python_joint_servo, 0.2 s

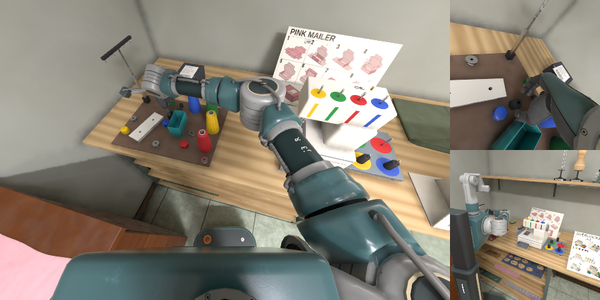R joints 84 -11 -94 57 55 -61 58, 623 254 67, 0 0 -100, 94 34 0, 42, tips 15 18 124, 24 75 125, 6 76 125, -10 40 66, -21 39 60. Torso joints 636. Base. Head 0 59. Camera 122 0 541, 52 0 -86, 0 -100 0
arm.servo_j([1.462, -0.186, -1.647, 0.994, 0.968, -1.066, 1.015])
arm.gripper.move(0.042)
arm.move_thumb(0.015, 0.018, 0.124)
arm.move_index(0.024, 0.075, 0.125)
arm.move_middle(0.006, 0.076, 0.125)
arm.move_ring(-0.010, 0.040, 0.066)
arm.move_little(-0.021, 0.039, 0.060)
torso.move(0.636)
base.move(0.000, 0.000, 0.000)
head.move(-0.001, 1.027)

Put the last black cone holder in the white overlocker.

arm.servo_j([1.406, -0.194, -1.631, 0.965, 0.912, -1.049, 1.005])
arm.gripper.move(0.035)
arm.move_thumb(0.015, 0.022, 0.124)
arm.move_index(0.024, 0.070, 0.125)
arm.move_middle(0.006, 0.072, 0.125)
arm.move_little(-0.021, 0.039, 0.059)
